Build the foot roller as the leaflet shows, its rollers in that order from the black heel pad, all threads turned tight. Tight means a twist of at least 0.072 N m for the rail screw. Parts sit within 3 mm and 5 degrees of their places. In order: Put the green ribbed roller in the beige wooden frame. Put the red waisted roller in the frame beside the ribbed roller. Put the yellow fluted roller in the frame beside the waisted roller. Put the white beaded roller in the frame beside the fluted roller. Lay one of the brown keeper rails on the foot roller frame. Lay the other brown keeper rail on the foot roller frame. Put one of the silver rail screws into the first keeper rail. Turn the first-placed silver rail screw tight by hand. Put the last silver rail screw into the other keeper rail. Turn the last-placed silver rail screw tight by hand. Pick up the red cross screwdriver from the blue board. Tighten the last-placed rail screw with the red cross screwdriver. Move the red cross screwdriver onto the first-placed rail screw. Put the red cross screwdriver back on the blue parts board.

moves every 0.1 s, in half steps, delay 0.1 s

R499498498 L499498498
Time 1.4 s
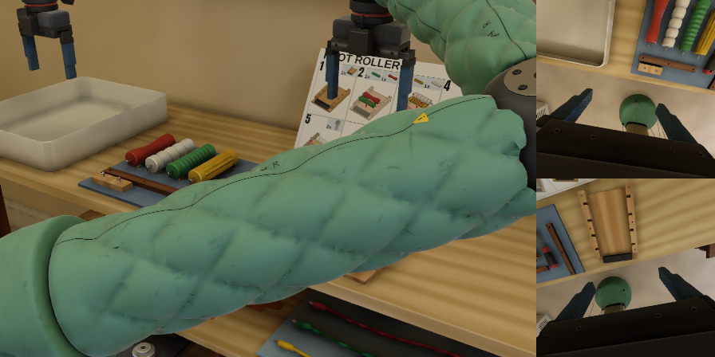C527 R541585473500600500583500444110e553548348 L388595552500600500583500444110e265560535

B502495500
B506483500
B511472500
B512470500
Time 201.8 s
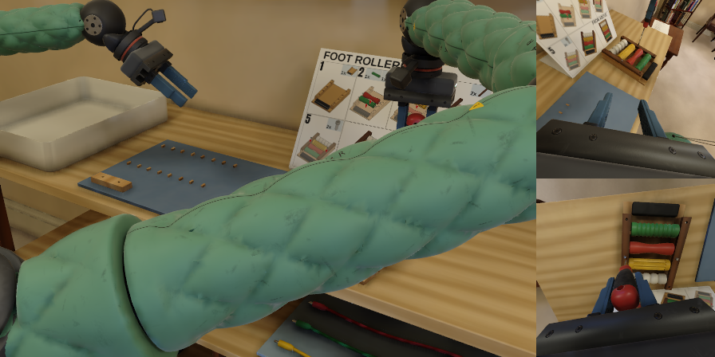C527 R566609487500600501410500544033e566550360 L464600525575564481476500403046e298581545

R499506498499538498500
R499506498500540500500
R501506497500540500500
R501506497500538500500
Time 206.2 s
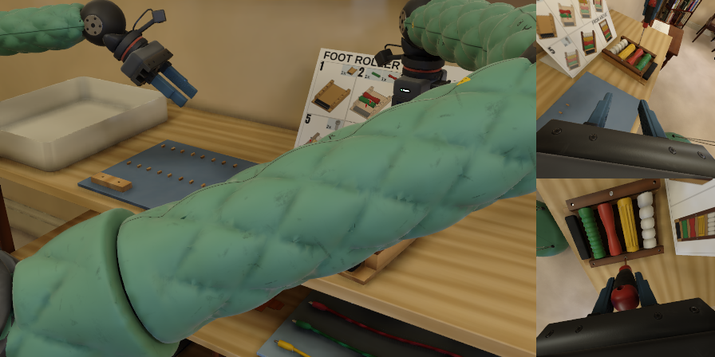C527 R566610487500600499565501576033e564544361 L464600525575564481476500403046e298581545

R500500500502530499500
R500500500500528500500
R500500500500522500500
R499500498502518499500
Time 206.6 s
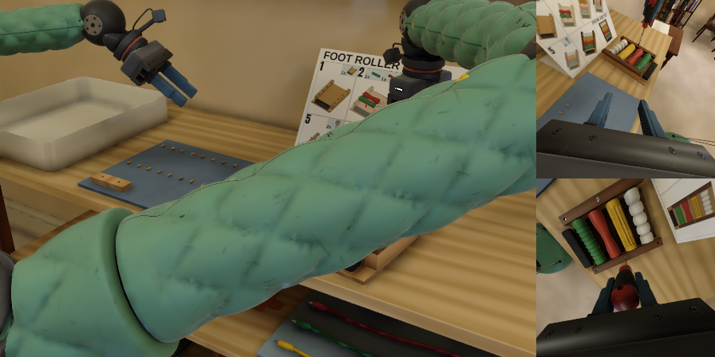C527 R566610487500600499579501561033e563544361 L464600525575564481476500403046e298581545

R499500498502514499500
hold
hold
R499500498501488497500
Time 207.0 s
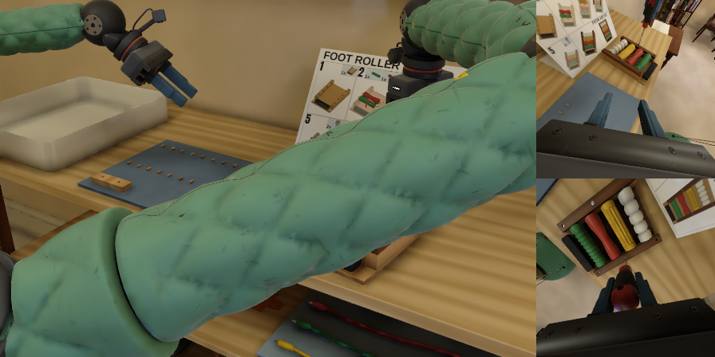C527 R566610487500600499584500555033e563543361 L464600525575564481476500403046e298581545

R497496499501474497500
R496474500501476497500
R490454503499480498500
R481460503498476496500
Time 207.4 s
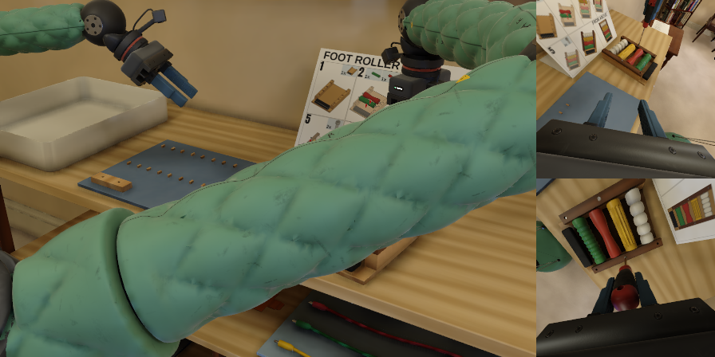C527 R566610487501600499577500564033e563543360 L464600525575564481476500403046e298581545

R474480507497468495500
R471492509497464495500
R472498511497464495500
R472498511497464495500e494496531
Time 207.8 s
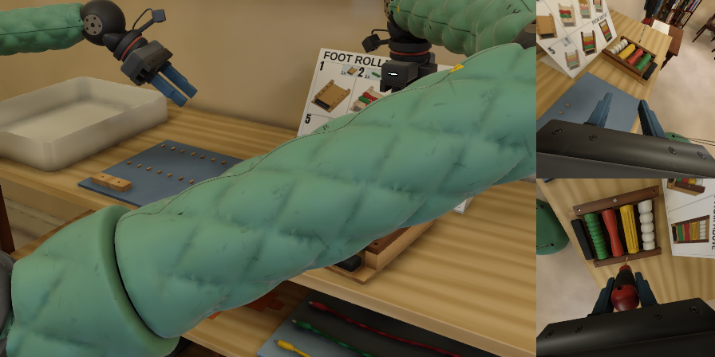C527 R561603489504600498559499581033e562542363 L464600525575564481476500403046e298581544

R471498509497464495500e494494531
R471496509497464495500
R473496510499464494500
R473498510499464494500
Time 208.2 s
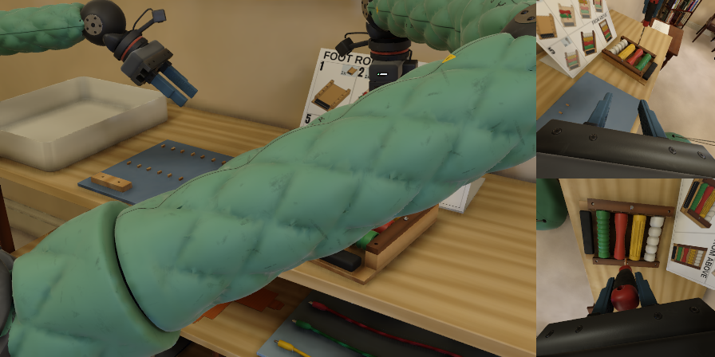C527 R555604492509600498534499594033e561540366 L464600525575564481476500403046e298581545

R472498511500464496500
R472498511500464496500
R472498511499464494500
R473496510501464493500e494498523
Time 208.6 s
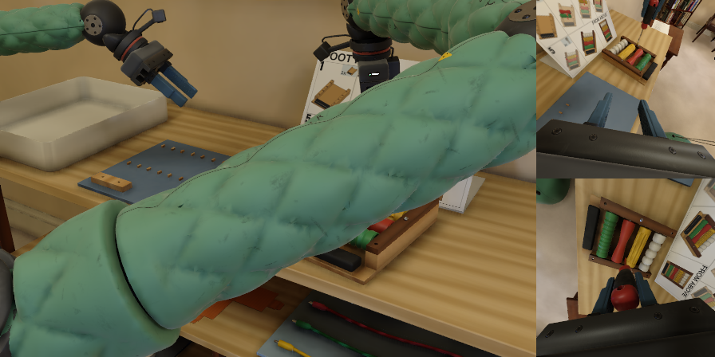C527 R550604494513599500510499599033e561540369 L464600525575564481476500403046e298581544

R472496511501464493500
R471496509502464495500
R472498511502464495500
R474498511502464495500
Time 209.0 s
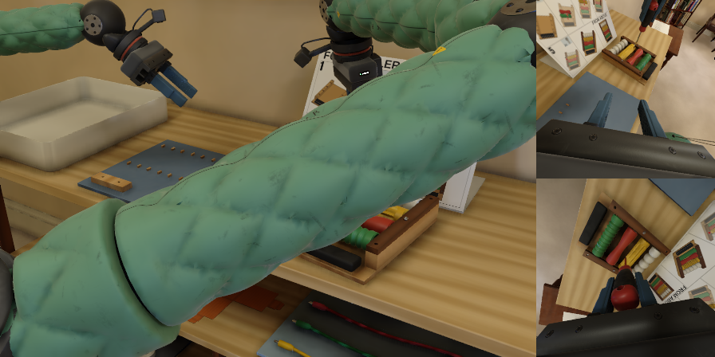C527 R543604497518598505479499598033e560539370 L463600525575564481476500403046e298581544

R472498511502464495500
R472498511504464495500
R472496511504464495500e499504514
R472496511504464495500
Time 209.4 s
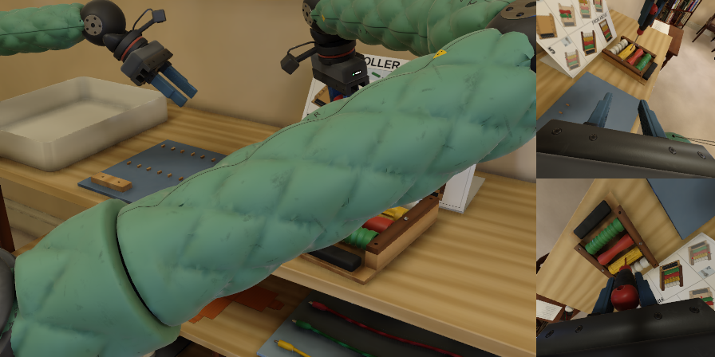C527 R537604500519597512453499588033e561540372 L464600525575564481476500403046e298581544

R472496511504466495500
R470498512504464495500
R472498511504466495500
R483498507503478496500
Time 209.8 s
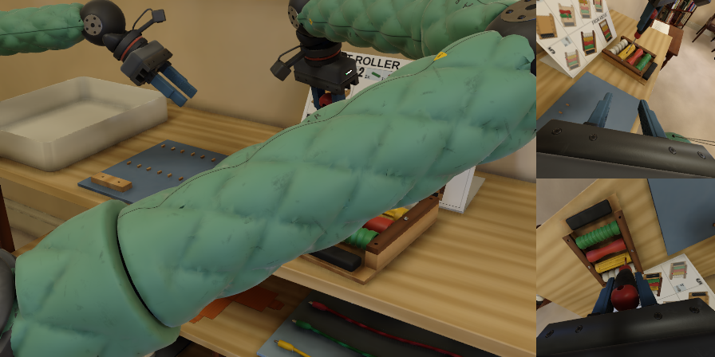C527 R531604503519596520431499572033e561541372 L463600525575564481476500403046e298581544

hold
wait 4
R501498497
hold
hold
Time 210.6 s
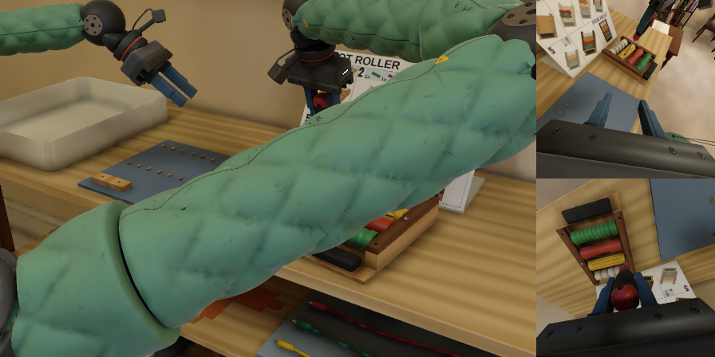C527 R529604504518596522424499565033e561542372 L464600525575564481476500403046e298581544

hold
R486496503502484499500
R473496510505468497500e502510512
R470496512505464497500e502510512
R470496512505464497500e503514514
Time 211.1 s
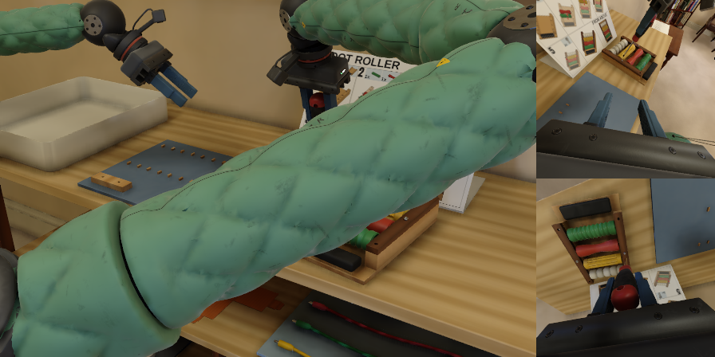C527 R526604505516595526417499556033e561542372 L464600525575564481476500403046e298581545

R470498512505464497500e505518513
R469498510506464499500e507520512
R469498510506464499500e507520512
R469498510506464499500e505520513
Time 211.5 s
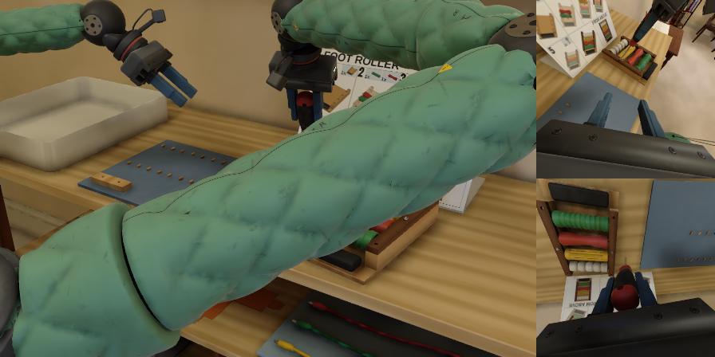C527 R519604508510594533405499531033e562545373 L463600525575564481476500403046e298581545

R467496511506464499500
R467496511507462501500
R469498510507464501500
R469498510507464501500
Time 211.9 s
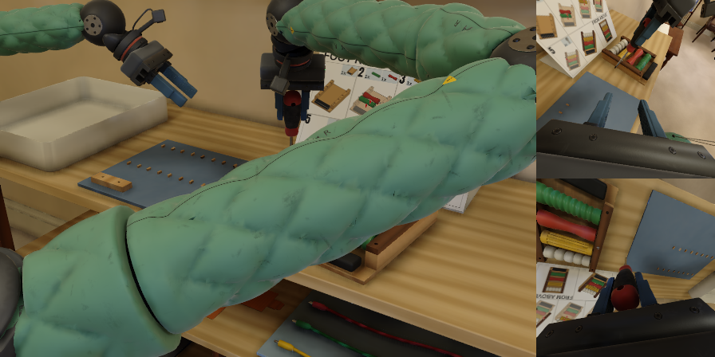C527 R512604511500592539400499503033e563548374 L463600525575564481476500403046e298581544

R467498511507464501500
R467496511507464501500
R466498509505464502500e503522523
R468496508505464502500e502522524
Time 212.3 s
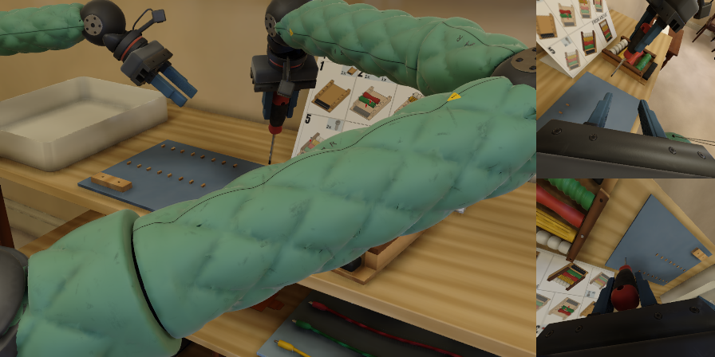C527 R505605514488590542403499475033e565553376 L464600525575564481476500403046e298581544

R467496506505462502500e503528526
R467498506506464503500e503532528
R468496508505464504500
R468498508505464504500
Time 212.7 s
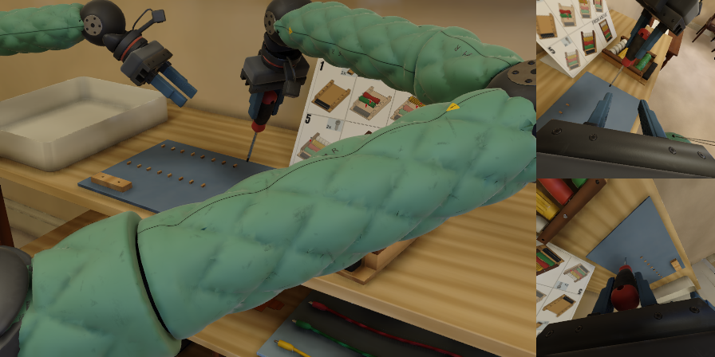C527 R499604516477589540412499452033e565557379 L463600525575564481476500403046e298581545

R467498506505464504500
R467496506505464504500
R467496506505464504500
R467496506506464506500
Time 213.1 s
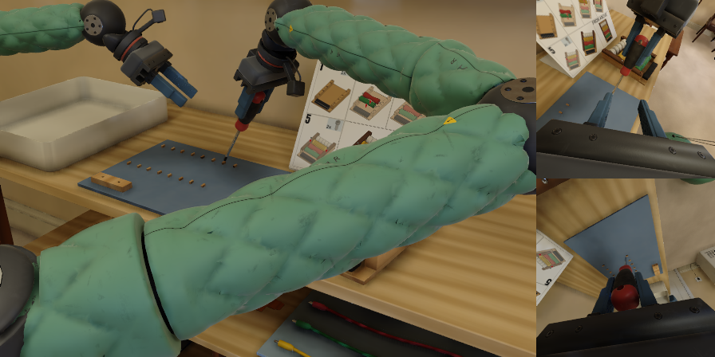C527 R491605518462586534431499427033e566563385 L464600525575564481476500403046e298581545

R466498505506464506500e493532542
R468498504503464505500e491530546
R471496504503464505500e489528547
R471498504503466505500
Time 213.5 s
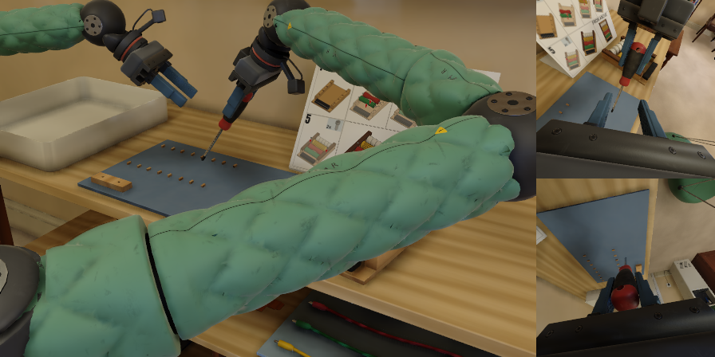C527 R484605520451584525454499411033e565569392 L463600525575564481476500403046e298581544

R476496502504472503500
R482496501502478504500
R490496498
R498496496501498502500
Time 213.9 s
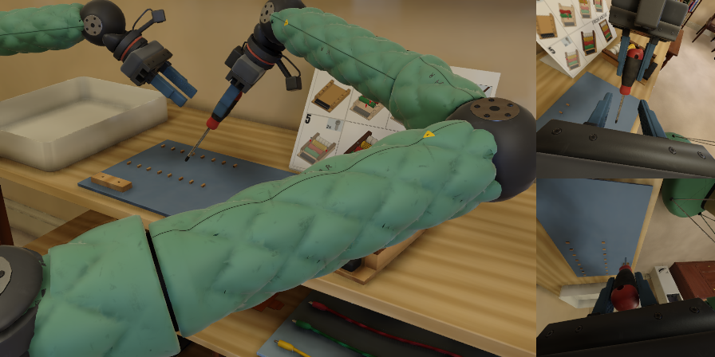C527 R478605521444582514475500403033e563573399 L463600525575564481476500403046e298581544

R501496497
hold
hold
hold
L519514492501500502500
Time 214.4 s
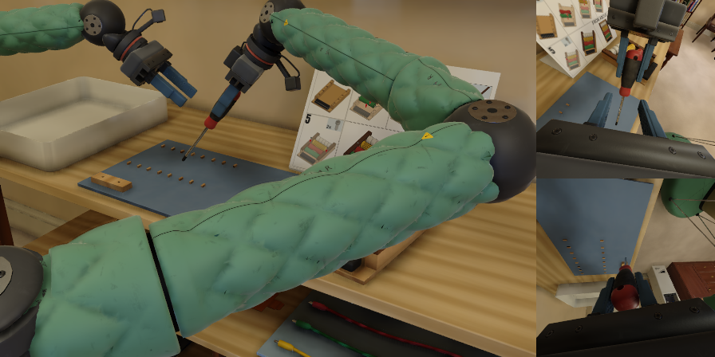C527 R478605521443581514476500403033e563573400 L463600525575564481476500403046e298581544

L536530487
R503498496 L549538485
L547536486
L538530486
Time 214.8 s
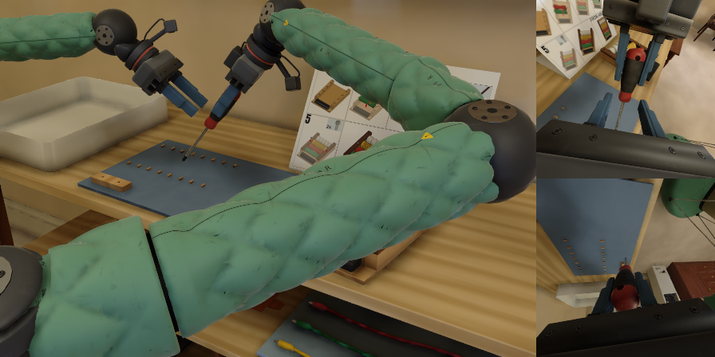C527 R478605521443581514476500403033e563573400 L470606524574564481475500403046e304582547

L526520489500500500500
L512510493
hold
hold
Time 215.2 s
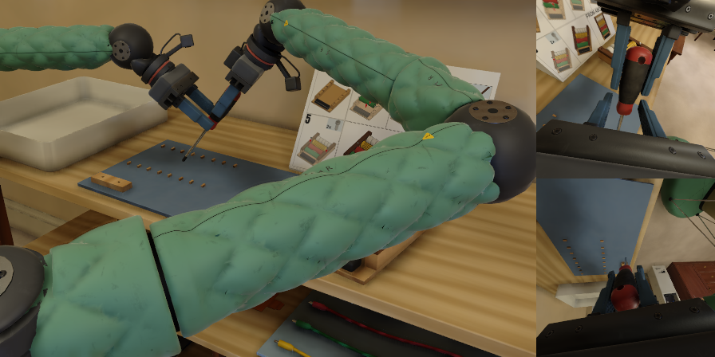C527 R478605521443581514476500403033e563573400 L476611522574565481475500403046e311584548

L500496496
L500496496500500500460
L501498497500500500460
L499498498500500500460
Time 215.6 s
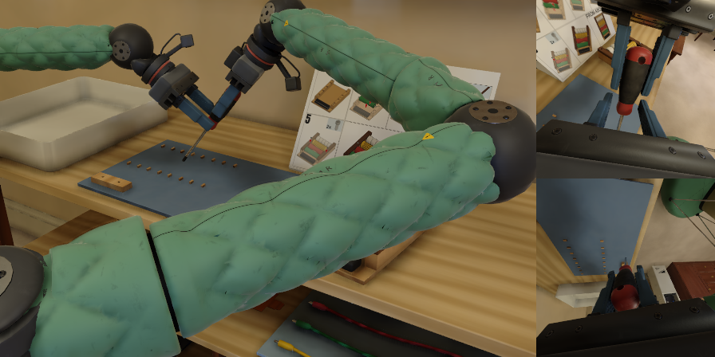C527 R478605521443581514476500403033e563573399 L476611522574565481475500403042e311584548

L499498498500500500469
hold
L501496497
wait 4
R499496498500500500523
hold
hold
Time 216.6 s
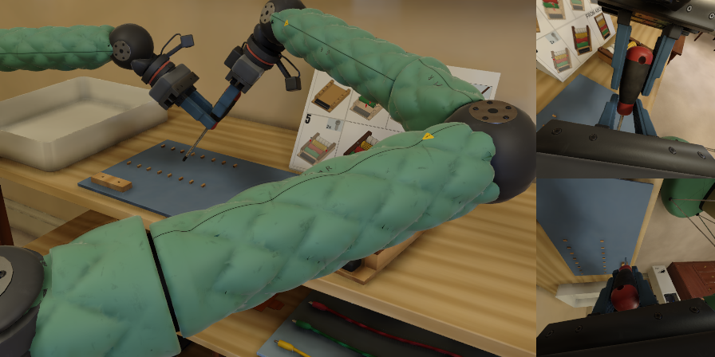C527 R478605521443581514476500403033e563573400 L476611522574564481475499403026e311584548

hold
R501498497
hold
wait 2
R517472493
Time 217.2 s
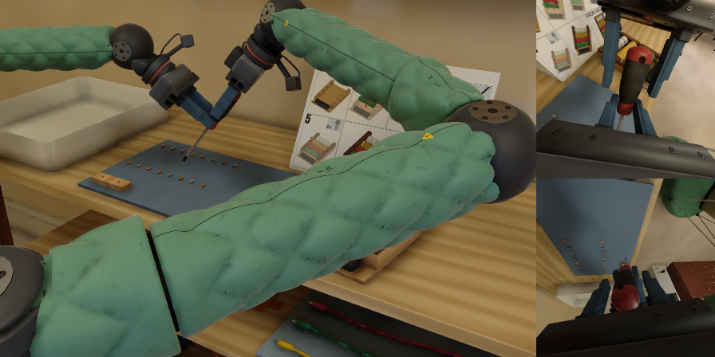C527 R478605521443581514476500403056e563573400 L476611522574565481475499403026e311584548

R536444487
R551426482501500497500
R559428475499500494500e501472481
R567456460496500484500e503466471
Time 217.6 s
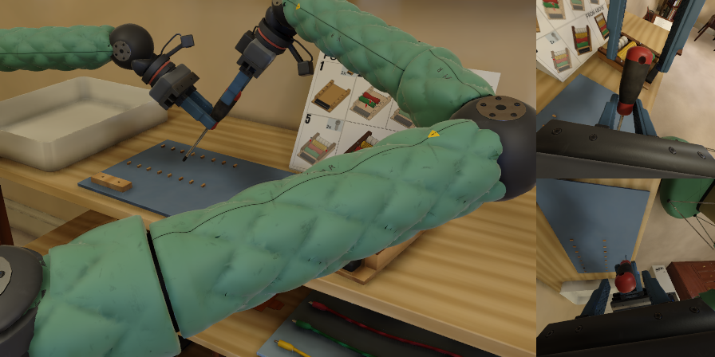C527 R485595519444582514476500403056e563570396 L476611522574564481475499403026e311584548

R571488446492500472500 L499498498501502502500
R568506441491500466500 L499502498503510505500e518504504
R567516439493500465500 L500508500506520508500
R565518440493498465500 L499512503507528510500
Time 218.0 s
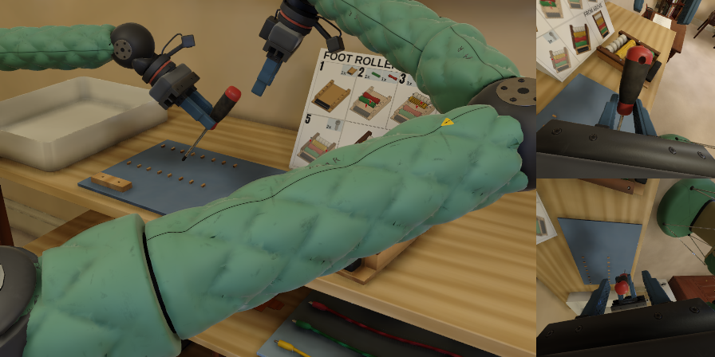C527 R500591509460591510475500403056e565562386 L476611522572566479472500404026e312584548

R567518439490500464500 L500514504509534513500
R564516441490500464500e502480470 L500514504509534513500
R562514442491500466500e501480468 L498516505509534513500
R547510452494500472500 L498514505511534512500e547506507
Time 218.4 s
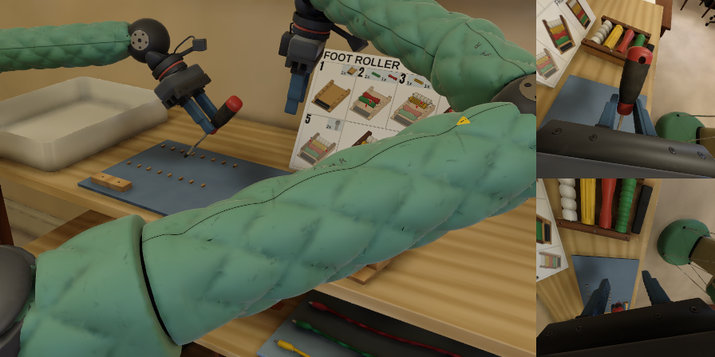C527 R513595498481598505475500403056e566558376 L476615523561573469453502412026e318586550

R536508465495500478500 L497512506511534512500e553500506
R519502481 L498512508511534512500e555498505
R503500494498500496500 L498516510511534512500
L498516508513534511500
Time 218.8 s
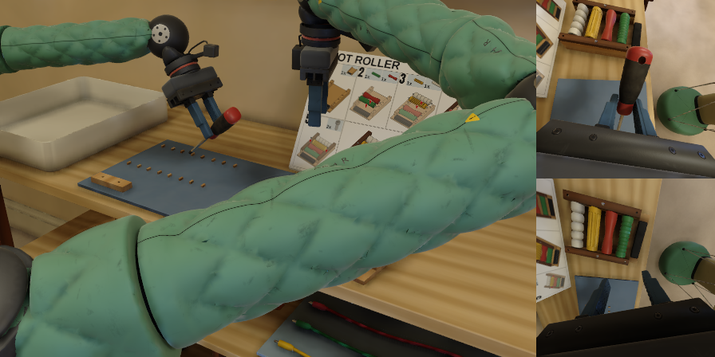C527 R523597489500600501476501403056e567556370 L476618525545580461431503427026e327586551

R497496499 L496514509515534510500
L496512509515536510500
L498512510514534509500
L498514510515532508500e543494500
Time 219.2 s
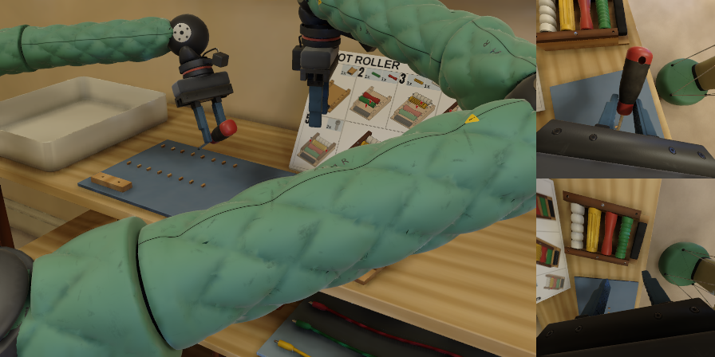C527 R524597489500600500476500403056e567556370 L476623527524588460412502452026e336585551

L497514511517534507500e545492499
L498512513516534505500e540498499
L499514512515534503500e542498498
L499512512517534502500
